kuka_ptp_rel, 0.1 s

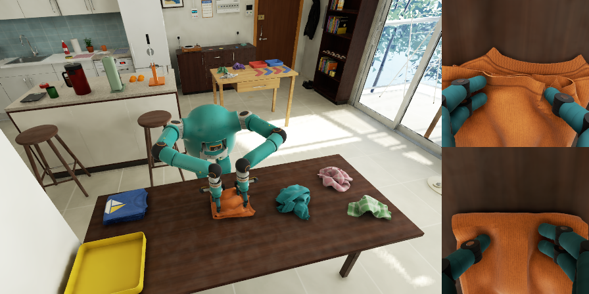R joints 129 47 -91 82 103 -81 -119, 579 -65 25, 0 -1 -100, -100 0 0, 58, tips 0 -39 145, 12 35 146, -12 36 146. L joints 125 49 -84 84 -81 86 62, 574 77 26, 0 1 -100, 100 1 0, 70, tips 0 44 145, 12 -43 146, -12 -43 147. Torso joints 312. Base. Camera 1376 -161 959, -81 14 -58, 20 98 -5

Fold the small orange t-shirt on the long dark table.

R: PTP_REL {A1 -0.03, A2 -0.06, A3 0.00, A4 -0.14, A5 0.01, A6 -0.01, A7 -0.09}
R: GRIP(55.7)
R: SET_index({index_x 0.0, index_y -0.9, index_z -0.2})
L: PTP_REL {A1 -0.03, A2 -0.05, A3 -0.01, A4 -0.13, A5 0.00, A6 0.00, A7 -0.09}
L: GRIP(69.7)
SET_base({forward -3.5, left 0.0, turn_left 0.00})
